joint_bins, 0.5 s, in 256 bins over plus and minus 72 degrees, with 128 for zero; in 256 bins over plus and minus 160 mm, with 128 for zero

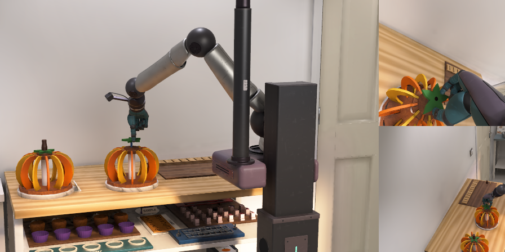R joints -73 41 -37 88 -16 42 77, 504 352 193, 1 1 -100, 94 -33 0, 19, tips 15 23 125, 15 70 125, 6 44 67, -10 42 60, -22 40 54. Torso joints 771. Base. Camera -1805 968 637, 93 -34 -17, -34 -94 0

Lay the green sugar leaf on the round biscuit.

128 129 128 128 128 127 129 11 128 128 128 128 128 128 128 128 128 128 128 128 128 128 128 128 128 128 128
